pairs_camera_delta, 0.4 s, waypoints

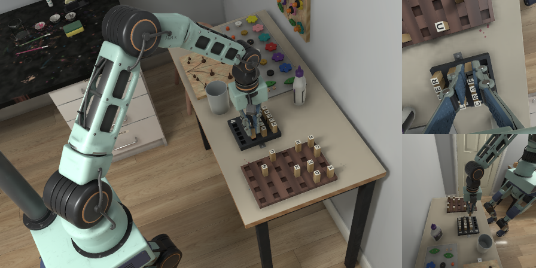R 155 -19 1335, 16 64 75, -94 33 -8, 13. Base. Camera 1126, -17 -62 -76

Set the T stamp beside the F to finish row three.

position x=+5 y=+2 z=+21 rotation rx=+0.7 ry=+0.2 rz=-0.2 grip=-6 | base forward=+0 left=+0 turn_left=+0.0
